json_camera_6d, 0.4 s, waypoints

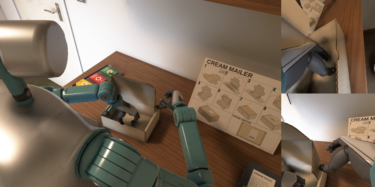R 100 32 979, -55 14 82, 57 -66 49, 59, tips 14 11 124, 21 84 126, 4 84 125. L -63 144 1070, -11 74 66, -98 1 -18, 35, tips 15 -22 124, 21 -71 125, 4 -73 125. Base. Camera 847, -3 -74 -68
{"right": {"position": [0.100, 0.032, 0.979], "rotation": [-0.612, -0.740, -0.278, 0.569, -0.657, 0.494], "gripper": 0.059, "thumb": [0.014, 0.011, 0.124], "index": [0.021, 0.084, 0.126], "middle": [0.004, 0.084, 0.125]}, "left": {"position": [-0.063, 0.144, 1.070], "rotation": [0.139, 0.670, -0.729, -0.984, 0.011, -0.177], "gripper": 0.035, "thumb": [0.015, -0.022, 0.124], "index": [0.021, -0.071, 0.125], "middle": [0.004, -0.073, 0.125]}, "base": [0.000, 0.000, 0.000]}

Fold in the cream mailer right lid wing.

{"right": {"position": [0.066, 0.019, 0.997], "rotation": [-0.618, -0.735, -0.279, 0.559, -0.660, 0.502], "gripper": 0.049, "thumb": [0.015, 0.014, 0.124], "index": [0.021, 0.078, 0.126], "middle": [0.004, 0.078, 0.125]}, "left": {"position": [-0.066, 0.155, 1.079], "rotation": [0.147, 0.663, -0.734, -0.980, -0.005, -0.201], "gripper": 0.049, "thumb": [0.015, -0.022, 0.124], "index": [0.022, -0.093, 0.126], "middle": [0.003, -0.078, 0.127]}, "base": [0.000, 0.000, 0.000]}
